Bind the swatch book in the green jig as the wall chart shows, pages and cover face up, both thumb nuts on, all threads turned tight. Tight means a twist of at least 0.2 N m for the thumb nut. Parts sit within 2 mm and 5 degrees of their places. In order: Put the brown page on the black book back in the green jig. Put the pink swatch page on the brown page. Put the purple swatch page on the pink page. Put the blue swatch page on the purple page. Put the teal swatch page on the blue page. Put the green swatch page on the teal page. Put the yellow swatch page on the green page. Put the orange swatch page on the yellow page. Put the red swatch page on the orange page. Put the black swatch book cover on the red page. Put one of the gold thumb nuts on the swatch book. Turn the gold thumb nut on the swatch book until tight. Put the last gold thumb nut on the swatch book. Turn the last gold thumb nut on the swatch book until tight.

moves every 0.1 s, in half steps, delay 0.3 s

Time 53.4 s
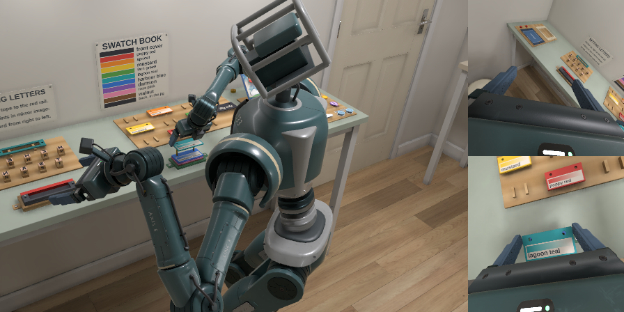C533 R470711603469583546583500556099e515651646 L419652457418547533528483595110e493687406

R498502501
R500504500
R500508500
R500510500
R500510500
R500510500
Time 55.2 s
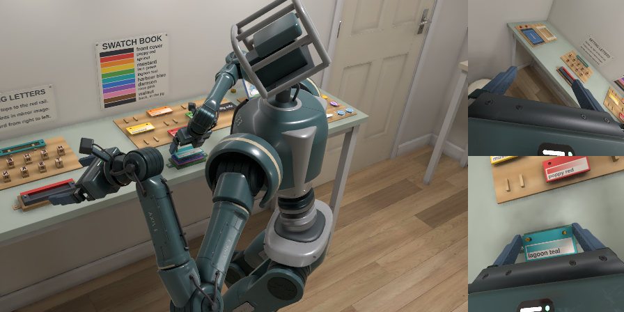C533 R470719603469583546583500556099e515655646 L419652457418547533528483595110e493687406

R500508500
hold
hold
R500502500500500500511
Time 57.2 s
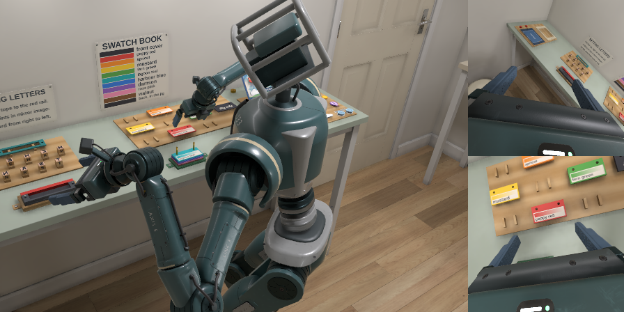C533 R472705630468583545583501556110e544650656 L419652457418547533528483594110e493687406

R507502603
R507502603
R505502603502500499500
R504512593
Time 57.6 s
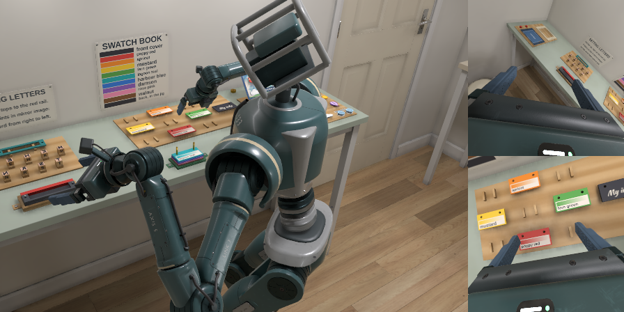C533 R473705650468583545582501557110e560651657 L419652457418547533528483595110e493687406

R505532574
R505546549
R503546522500500500500
R500532506
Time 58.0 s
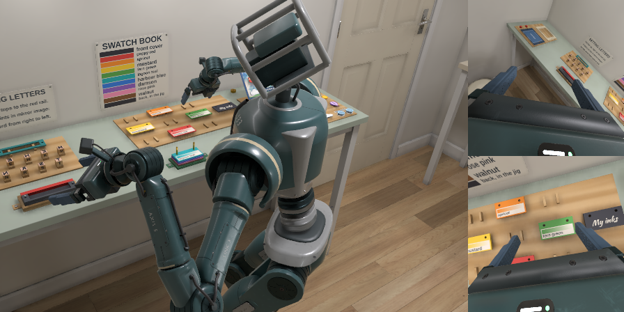C533 R475706676468583545582500557110e567653656 L419652457418547533528483595110e493687406

hold
hold
R499500498
hold
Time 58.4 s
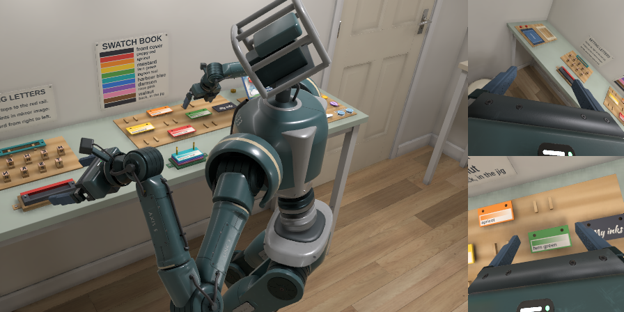C533 R476715683468583545582500557110e567654656 L419652457418547533528483595110e493687406

R499508503
R497520505
R496528508499500498500
R496530508
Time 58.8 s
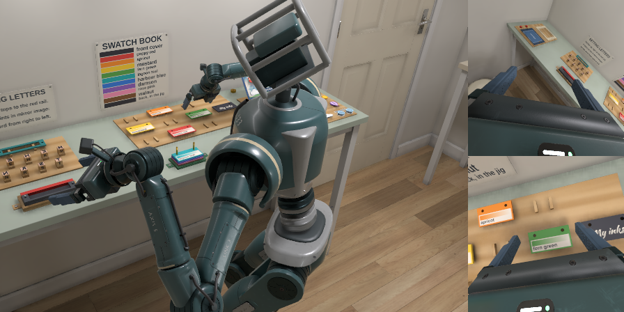C533 R476715682468583545582500557110e567654656 L419652457418547533528483595110e493687406

R495526506
R497520503
R499512503e494496502
Re499494503
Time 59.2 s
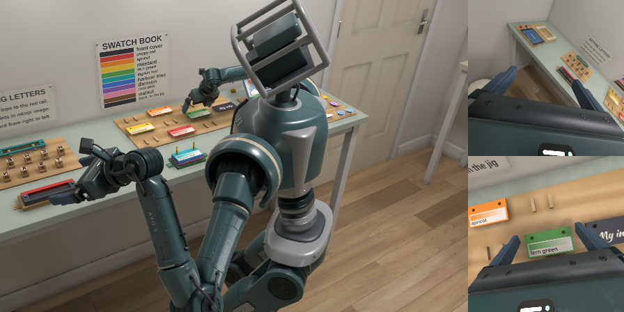C533 R475722684469584545582500557110e565655657 L419652457418547533528483595110e493687406

hold
hold
R500500500500500500476
hold
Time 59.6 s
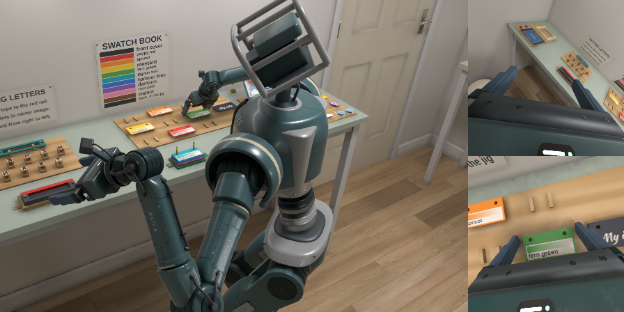C533 R474724685469584545582500557110e563655657 L419652457418547533528483595110e493687406

hold
hold
hold
hold
